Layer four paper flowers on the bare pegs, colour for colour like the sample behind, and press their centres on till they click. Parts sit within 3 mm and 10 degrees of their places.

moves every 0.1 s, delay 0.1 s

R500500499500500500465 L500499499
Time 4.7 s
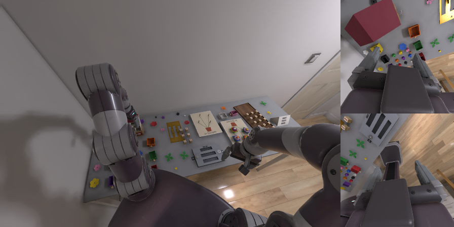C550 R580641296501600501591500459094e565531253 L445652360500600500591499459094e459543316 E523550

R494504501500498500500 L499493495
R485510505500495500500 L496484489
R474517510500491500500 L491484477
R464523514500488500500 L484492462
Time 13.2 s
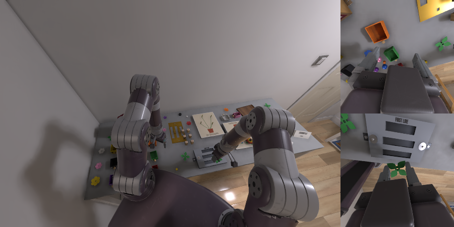C550 R579689319500600500587500549044e572566300 L486689344500600501591500459094e482562334 E523550

B517499554
B519500561
B521500568
B523500573
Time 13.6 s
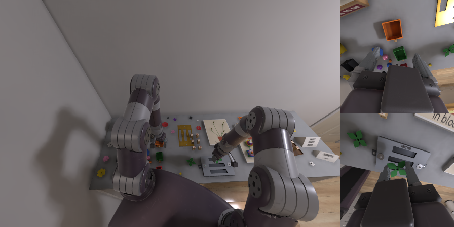C550 R578689319500600500587500549044e572566301 L486689344500600500591500459094e481562334 E523550

B524500577
B524501579
B524501579
B525500578
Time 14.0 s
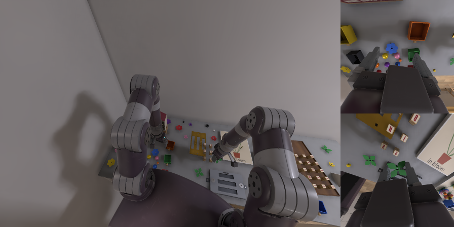C550 R578689319500600500587500549044e571565300 L485689344500600500591500459094e480562334 E523550

B524500575
B522500572
B521500567
B519500561
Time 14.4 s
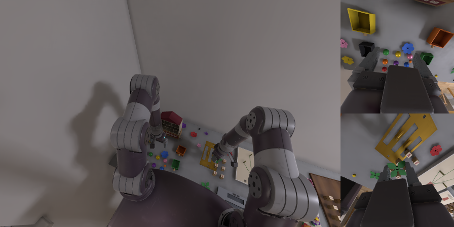C550 R578689318500600500587500549044e572565300 L485689344500600500591500459094e481562333 E523550

B516500553
B514500544
B511500534
B508500525
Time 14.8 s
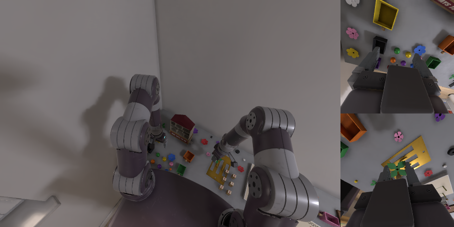C550 R579689318500600500587500549044e573565298 L486689344500600500591500459094e482562333 E523550

B504499515
hold
hold
hold
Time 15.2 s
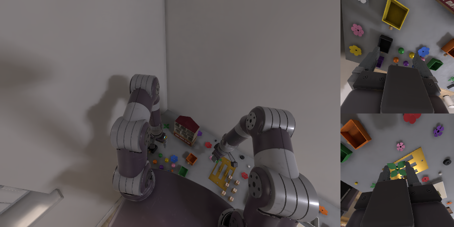C550 R579689318500600500587500549044e573565297 L486689343500600500591500459094e483562333 E523550

hold
hold
E495500
E474500
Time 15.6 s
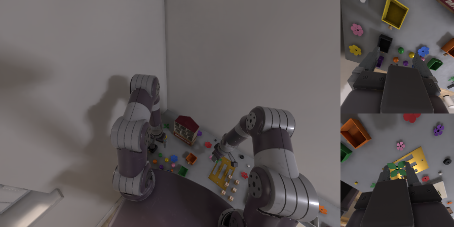C550 R579689319500600500587500549044e573565297 L486689344500600500591500459094e483562333 E523550

E442500
E409500
E387500
E383500
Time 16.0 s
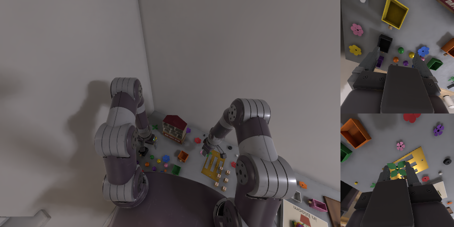C550 R553689335500600500572500570044e553565313 L457689335500600501599500484094e457562325 E508550

E398500
E429500
hold
hold
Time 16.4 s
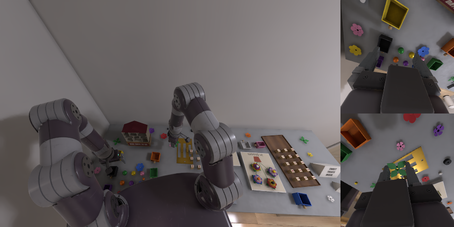C550 R506689346500600500538500593044e515565326 L418689307500600501597500525094e422562298 E485550

hold
hold
hold
hold
R503499500 L501499499500500500465
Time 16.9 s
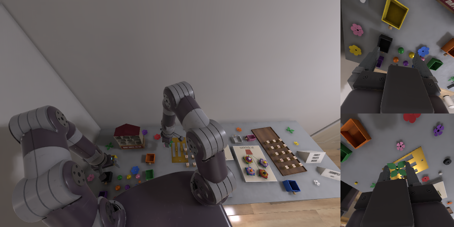C550 R502689346500600500535500594044e512565326 L416689304500600501596500528094e420562295 E483550

R512500504500502500500
R524500509500504500500
R537501515500505500500
R546501518500506500500
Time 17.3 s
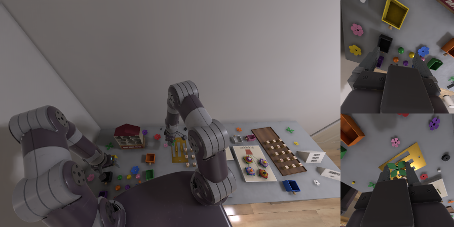C550 R512689350500600500539500592044e519566330 L416689305500600500596500528094e420562295 E483550

R551501520500507500500
R551501521500507500500
R551501521501507499500
R550501520501507499500
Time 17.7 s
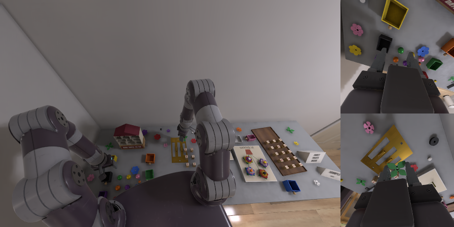C550 R534690359499600500549500587044e536567334 L415689304500600500596500528059e420562295 E483550

R550501520500508499500
R551501521500508499500
R551502520500507499500
R550501520500507499500
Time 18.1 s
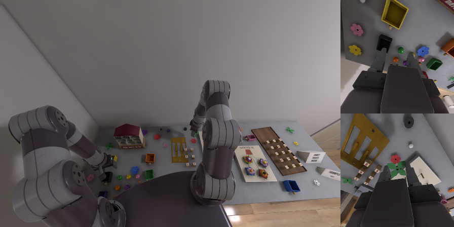C550 R556691367499600500558501581044e551571337 L415689304500600500596500528059e420562295 E483550

R547501519501507499500
R543501518501506499500
R533503513500505499500
R522504509500504499500
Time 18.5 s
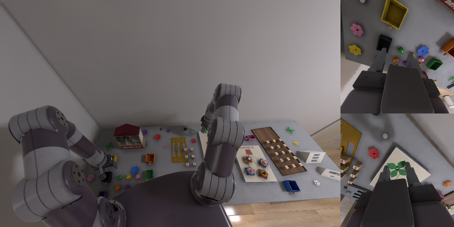C550 R574692375499600499565501576044e562577338 L415689304500600500596500528059e420562295 E483550

R512502505
hold
hold
R499499498
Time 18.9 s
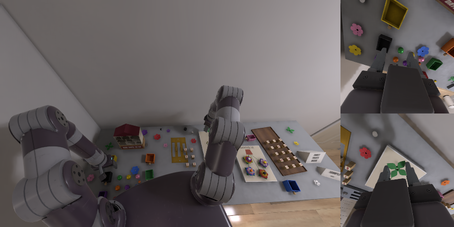C550 R577693376500600500567500574044e563579339 L415689304500600500596500528059e420562295 E483550

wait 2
R499499499 L499500499
L499500498
hold
R499499498
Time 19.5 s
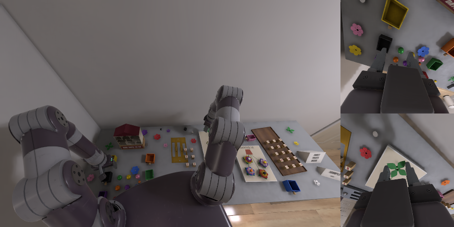C550 R577693376500600500567500574044e563578338 L415689304500600500596500528059e420562295 E483550

hold
hold
hold
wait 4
R504499497
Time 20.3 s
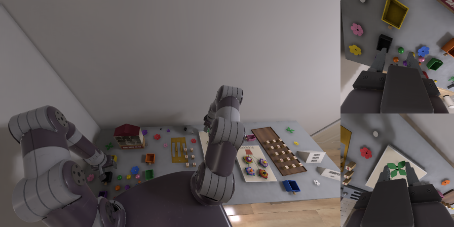C550 R577693376500600500567500574044e563578339 L415689304500600500596500528059e420562295 E483550

R508500494
R510504492
R511508491
R510510492
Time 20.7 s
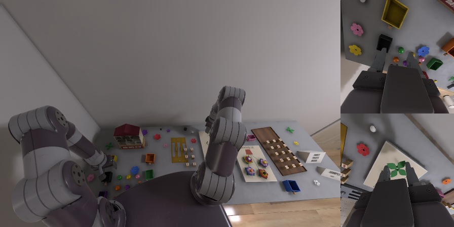C550 R581695373500600500567500574044e566580338 L415689304500600500596500528059e420562295 E483550

R508510493
R505507496
R502505498
hold
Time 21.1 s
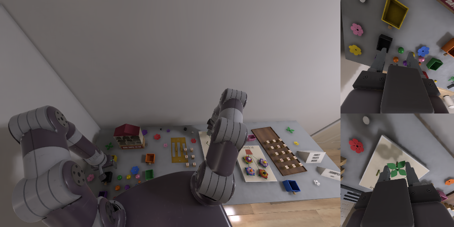C550 R583699371500600500567500575044e568582338 L415689304500600500596500528059e420562295 E483550

hold
hold
R499500498
R499501498
R500502498
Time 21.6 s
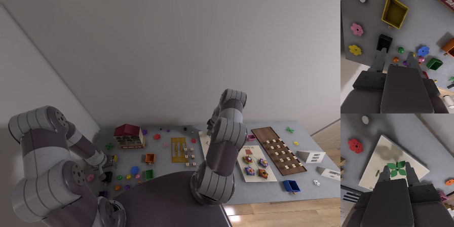C550 R583699371500600500567500574044e568583338 L415689304500600500596500528059e420562295 E483550

R500503499
R500504499
R499506499
R499511499
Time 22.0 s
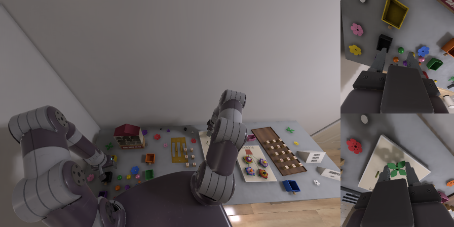C550 R583701371500600500567500574044e568585339 L415689304500600500596500528059e420562295 E483550

R500514499
R500512499
R500507499
hold
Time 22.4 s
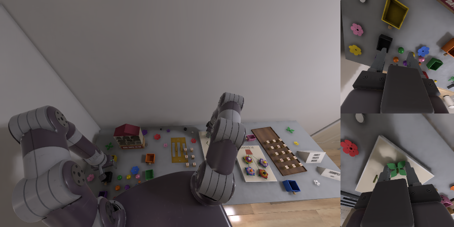C550 R583707371500600500567500574044e569589340 L415689304500600500596500528059e420562295 E483550

hold
hold
hold
R500499499500500500510
hold
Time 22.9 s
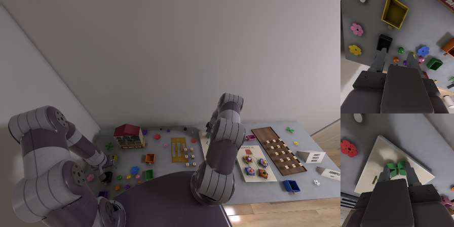C550 R583707371500600500567500574044e569590340 L415689304500600500596500528059e420562295 E483550

hold
hold
R499496499 L499498499
R499481499 L499487499500499500500
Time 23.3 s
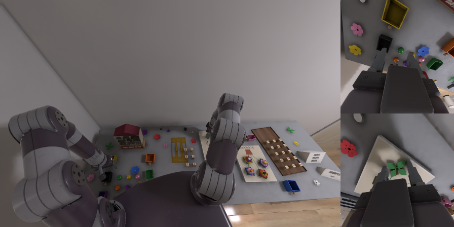C550 R583707371500600500567500574054e569589340 L415688304500600500596500528059e420562295 E483550

R500466499 L500475499500497500500
R500461499 L499465501500495500500
R500462499 L497459503500495500500
R500473499500500501500 L490461513500495500500
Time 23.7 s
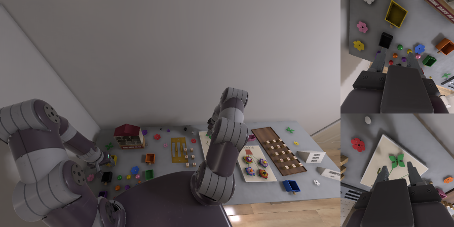C550 R583692371501600500567500574054e567577336 L415674305500600501594500534059e423549289 E483550

R500488499 L483468526500494500500
R499498500500500500500 L477478537499493500500
R499500501 L473490544499493500500
L472497545500494500500
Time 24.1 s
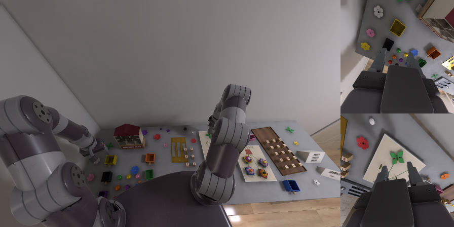C550 R583689371500600500567500574054e567575335 L406665321500600500590500543059e423548289 E483550

L472499545501494500500
L472501544501494500500
L472504543501493500500
L476516538501493500500
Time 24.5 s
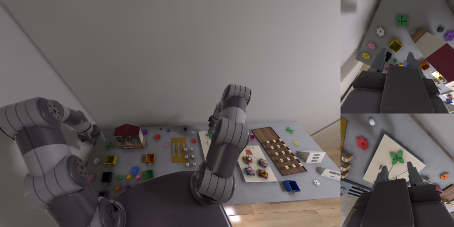C550 R583689371500600500567500574054e567574335 L394666340500600500586500551059e418558298 E483550

L481531531501494501500
L488543520501494501500
L494550508501493500500
L498551501501494500500
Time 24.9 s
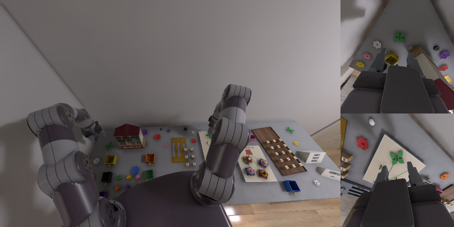C550 R583689371500600500567500574054e567574334 L389683350501600499581500559059e413576307 E483550

L500548499501494501500
L500540499501495501500
L500531499501497500500
L500519499
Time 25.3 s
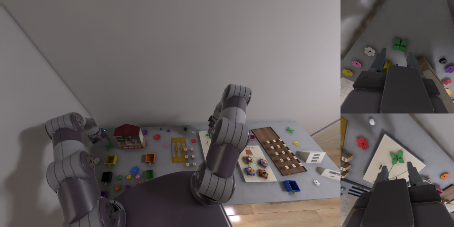C550 R583689371500600500567500574054e567574335 L389701350501600499576500565059e410590310 E483550

L500507499501499501500
hold
hold
hold
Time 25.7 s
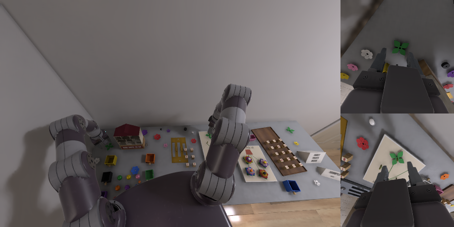C550 R583689371500600500567500574054e567574335 L389703350500600500576500565059e410591311 E483550

hold
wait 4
L503513502500502500500
L506525505501503500500
L505525504
